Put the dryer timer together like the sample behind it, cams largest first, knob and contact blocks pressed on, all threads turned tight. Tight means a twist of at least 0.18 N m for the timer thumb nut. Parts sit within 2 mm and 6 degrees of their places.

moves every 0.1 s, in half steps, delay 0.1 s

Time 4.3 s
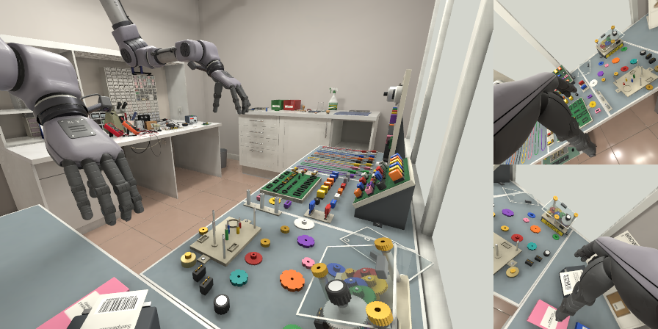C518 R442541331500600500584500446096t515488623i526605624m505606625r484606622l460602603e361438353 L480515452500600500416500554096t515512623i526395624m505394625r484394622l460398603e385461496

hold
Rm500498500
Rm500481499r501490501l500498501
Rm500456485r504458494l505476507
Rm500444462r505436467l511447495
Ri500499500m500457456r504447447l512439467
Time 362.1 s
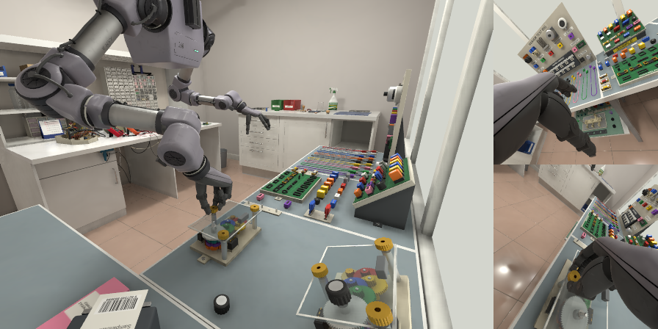C518 R473575385499600500571501570018t515531624i522564625m505565625r489540562l473538555e384497380 L511550550523597495405524521096t515512623i526395624m505394625r484394622l460398603e399499581

R502500502500606498500r500500497l500501498
R504500501498606498500
R504498501498606498500r500501497l500501498
R504498499498604498500
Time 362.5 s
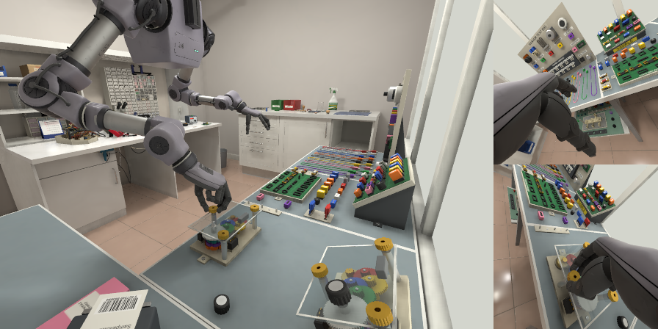C518 R473575386499600501600501498018t515531624i522564625m505564625r489540558l473539553e374504401 L511550550523597495405524521096t515512623i526395624m505394625r484394622l460398603e399499581

R504500499498606498500
R506500499498608500500r500501499l500501498
R506498497498608500500
R504498498498606500500
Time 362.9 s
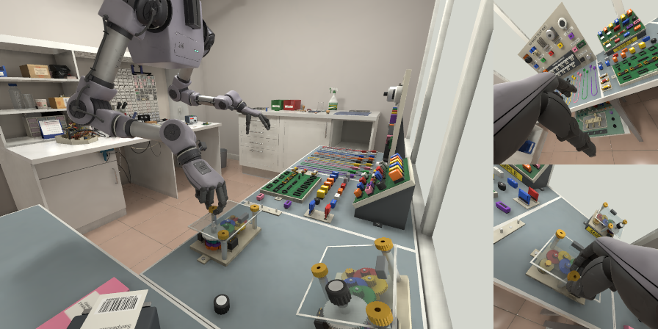C518 R474575386500600501569501428018t515531624i522564625m505564625r488542557l472540551e380514429 L511550550523597495405524521096t515512623i526395624m505394625r484394622l460398603e399499581

R504500498498608500500r500501499
R503500496498606502500
R503498496498606502500
R501498496498606502500
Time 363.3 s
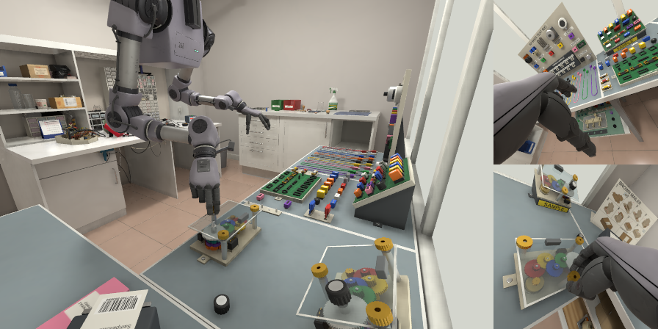C518 R474575386501600500498500400018t515531624i522563625m505564625r488543556l472540551e398521441 L511550550524597495405524521096t515512623i526395624m505394625r484394622l460398603e399499581

R501500496500608502500
R501498494500604502500
R499498496501586504500
R499498496501566504500
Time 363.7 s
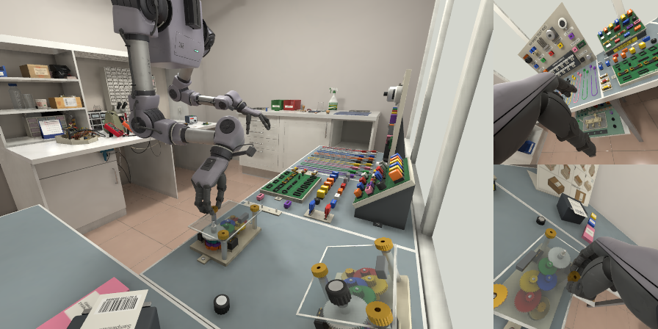C518 R474575385501600499431500427018t514531624i522563625m505564625r488543556l472540551e416524437 L511550550524597495405524521096t515512623i526395624m505394625r484394622l460398603e399499581

R499498496502538504500
hold
hold
hold
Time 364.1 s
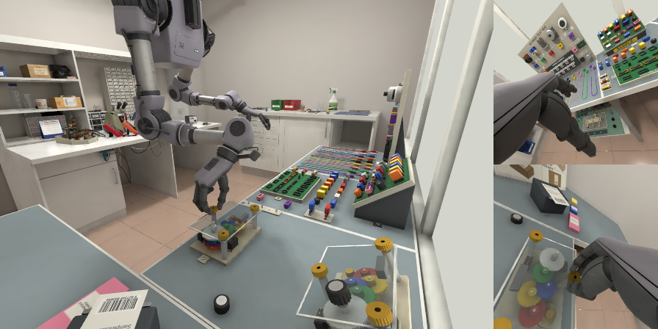C518 R474575385500600500420500440018t514531624i522563625m505564625r488543556l472540551e420524434 L511550550523597495405524521096t515512623i526395624m505394625r484394622l460398603e399499581

R500498498500470500500t503514496i500495499m500494498
R500498498500438500500t501505499i500498500m500498499
R500498500500414502500t500499500i500501500m500501500
R500500498500402502500
